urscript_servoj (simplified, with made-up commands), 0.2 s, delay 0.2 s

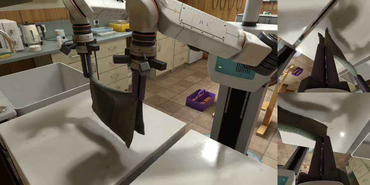R joints 121 33 60 54 -23 -118 -5, 744 -345 215, 0 0 -100, 87 -50 0, 9. L joints 99 -7 116 37 -56 -134 -27, 743 -74 216, 9 -6 -99, 86 -49 10, 9. Torso joints 644. Camera 1100 282 488, -63 -63 -46, -70 72 -2
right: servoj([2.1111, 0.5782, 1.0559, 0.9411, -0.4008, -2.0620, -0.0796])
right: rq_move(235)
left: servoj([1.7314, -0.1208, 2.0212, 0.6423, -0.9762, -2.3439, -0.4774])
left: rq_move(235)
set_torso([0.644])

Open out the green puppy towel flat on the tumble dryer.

right: rq_move(245)
left: servoj([1.7314, -0.1204, 2.0211, 0.6432, -0.9758, -2.3442, -0.4769])
left: rq_move(245)
